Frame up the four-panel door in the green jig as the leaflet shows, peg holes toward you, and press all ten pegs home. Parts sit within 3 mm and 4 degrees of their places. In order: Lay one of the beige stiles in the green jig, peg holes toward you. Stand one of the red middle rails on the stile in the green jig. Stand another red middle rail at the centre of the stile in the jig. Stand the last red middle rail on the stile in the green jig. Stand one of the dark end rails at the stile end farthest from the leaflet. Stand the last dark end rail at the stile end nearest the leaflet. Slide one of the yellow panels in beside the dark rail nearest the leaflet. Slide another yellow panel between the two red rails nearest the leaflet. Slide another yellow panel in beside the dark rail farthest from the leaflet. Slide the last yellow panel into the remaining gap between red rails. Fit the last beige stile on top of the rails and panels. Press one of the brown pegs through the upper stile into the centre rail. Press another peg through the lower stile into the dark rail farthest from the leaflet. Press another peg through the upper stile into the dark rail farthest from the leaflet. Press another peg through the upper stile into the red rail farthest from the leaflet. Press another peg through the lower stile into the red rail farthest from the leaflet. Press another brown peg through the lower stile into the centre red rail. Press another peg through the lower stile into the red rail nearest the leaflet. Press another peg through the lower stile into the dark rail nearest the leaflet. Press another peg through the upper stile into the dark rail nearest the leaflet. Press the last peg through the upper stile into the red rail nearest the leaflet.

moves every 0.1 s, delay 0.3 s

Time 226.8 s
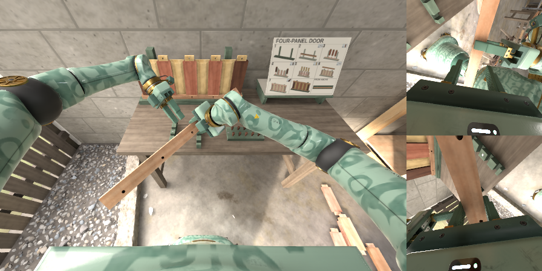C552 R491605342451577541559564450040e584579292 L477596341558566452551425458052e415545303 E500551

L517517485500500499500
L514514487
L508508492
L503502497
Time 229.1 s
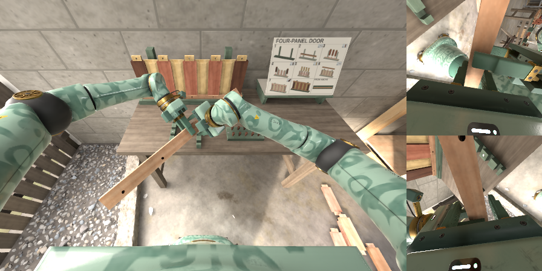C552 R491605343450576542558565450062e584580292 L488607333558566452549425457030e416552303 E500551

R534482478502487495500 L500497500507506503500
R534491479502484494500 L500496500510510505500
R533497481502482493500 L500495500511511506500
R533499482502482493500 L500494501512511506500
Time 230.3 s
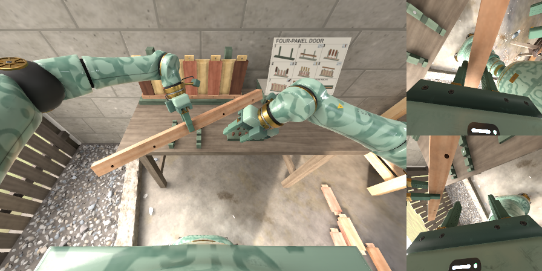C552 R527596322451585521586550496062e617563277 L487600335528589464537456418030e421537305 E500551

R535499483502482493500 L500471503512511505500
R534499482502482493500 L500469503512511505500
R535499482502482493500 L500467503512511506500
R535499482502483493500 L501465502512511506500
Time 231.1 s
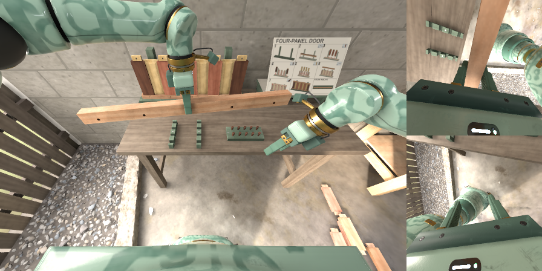C552 R557596307464593505584530545062e632550258 L487577338503600493508493401030e426514302 E500551

R535499484502483493500 L500497500500500500500
R535498484502482493500 L500498500
R535498484502483493500
R536499484502483492500
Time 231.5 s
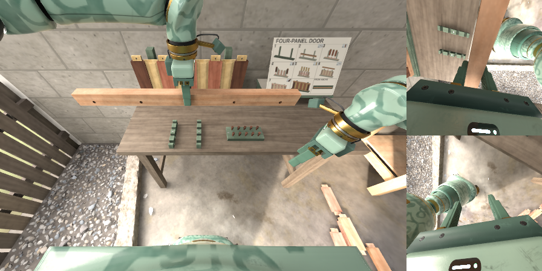C552 R571595300474596500572519567062e636545247 L488570338499600502501502400030e426509300 E500551

R535499484502483492500
R535498484502482493500
R535498484502482493500
R535498484502483492500e499492472
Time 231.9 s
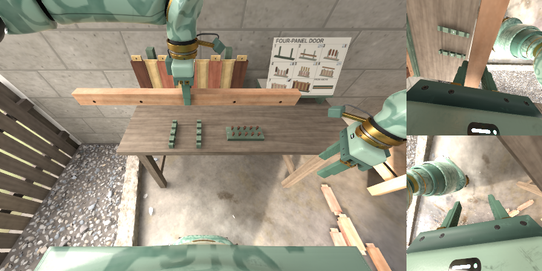C552 R587595294484599498554510584062e638540235 L488570339499600501500501400030e427509300 E500551

R531498486502485493500e498494474
R524499490502488495500e497492481
R514500494501493497500
R506499497500497498500
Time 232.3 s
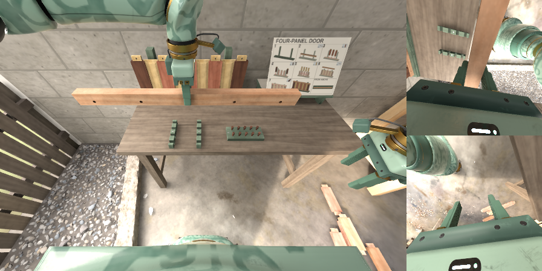C552 R602595287495600499531503595062e638535223 L488570339499600501500501400030e427509300 E500551

hold
hold
hold
hold
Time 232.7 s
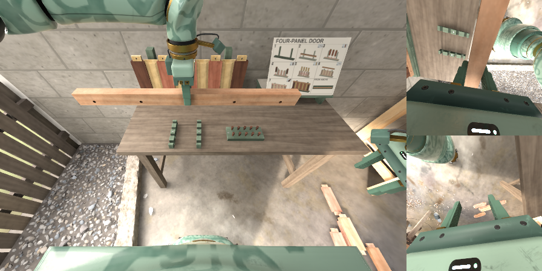C552 R609594284500600500519500598062e637533217 L488570339499600501500501400030e427509300 E500551

B502500500
B504500500
B507501500
B509501500
B511501500
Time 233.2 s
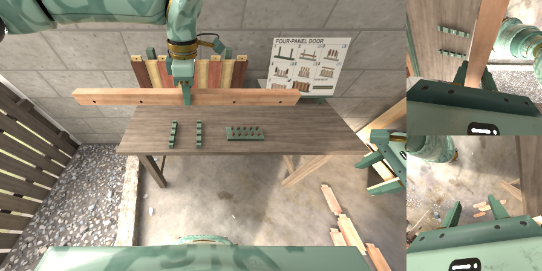C551 R609594284500600500520500598062e637533217 L488570339499600501500501400030e427509300 E500551

B513501500
B516501500
B518501500
B519501500
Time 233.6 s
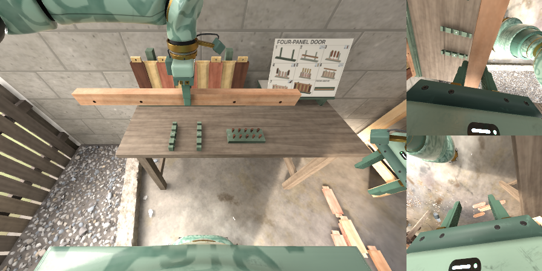C552 R609594284500600500520500598062e637533217 L488570339499600501500501400030e427509300 E500551

B521502500
B523502500
B525502500
B526502500
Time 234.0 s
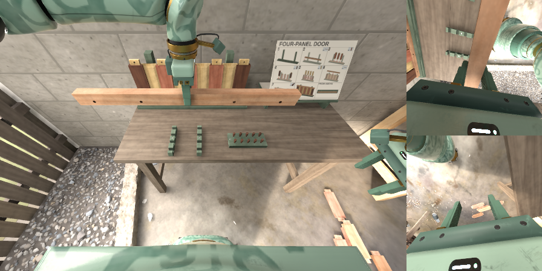C552 R609594284500600500520500598062e637533216 L488570339499600501500501400030e427509299 E500551

B527502500
B528502500
B529502500
B530502500
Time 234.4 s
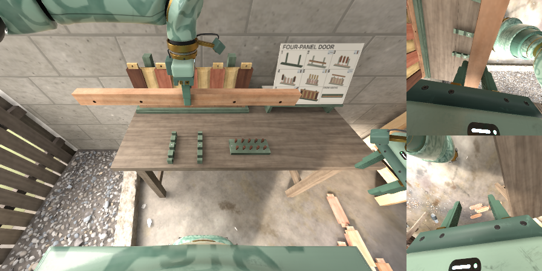C552 R609594284500600500520500598062e637533217 L488570339499600501500501400030e427509300 E500551

B531502500
B531502500
B531503500
B531503500
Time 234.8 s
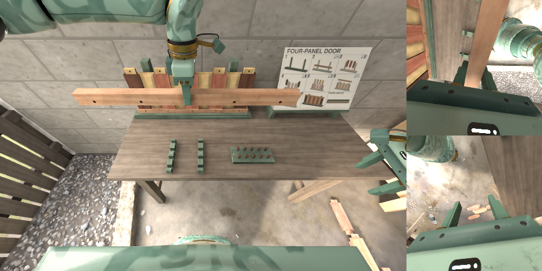C552 R609594284500600500520500598062e637533216 L488570339499600501500501400030e427509299 E500551

B531502500
B531502500
B531502500
B530502500
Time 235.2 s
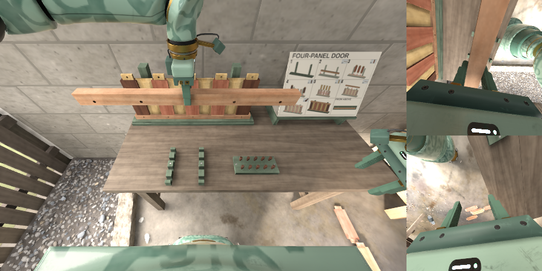C552 R609594284500600500520500598062e637533216 L488570339499600501500501400030e427509299 E500551

B529502500
B529503500
B527502500
B526502500
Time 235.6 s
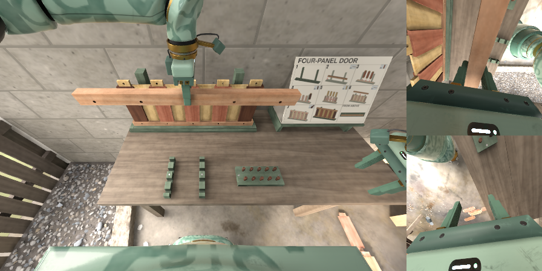C552 R609594284500600500520500598062e637533216 L488570339499600501500501400030e427509299 E500551

B524502500
B523502500
B521501500
B519501500
